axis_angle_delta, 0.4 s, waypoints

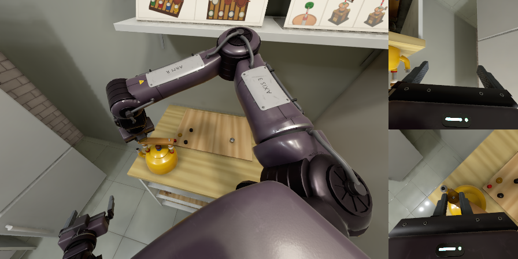R 540 -58 205, 44 0 -90, 1 -100 0, 26. L 426 203 85, 88 -9 -47, 16 98 9, 110. Base. Head -35 48. Camera 118 -45 647, 55 -38 -74, -57 -82 0

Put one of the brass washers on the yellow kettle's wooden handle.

right position: 0.1 0.0 -0.5; gripper: 3.8
left position: 0.0 0.0 0.0
base: 0.0 0.0 0.0
head: 0.1 0.0
